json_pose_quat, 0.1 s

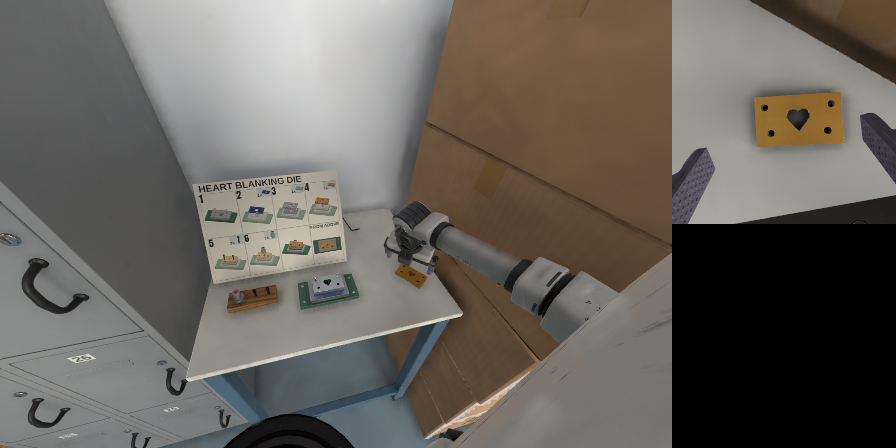R 539 -436 77, 16 -35 -92, -88 -48 3, 110. Base. Camera 246 -40 575, 69 -36 -63, -47 -89 0
{"arm": {"position": [0.539, -0.436, 0.077], "rotation": [0.111, 0.845, -0.498, 0.161], "gripper": 0.110}, "base": [0.000, 0.000, 0.000]}

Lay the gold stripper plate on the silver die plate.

{"arm": {"position": [0.535, -0.448, 0.071], "rotation": [0.118, 0.806, -0.550, 0.181]}}
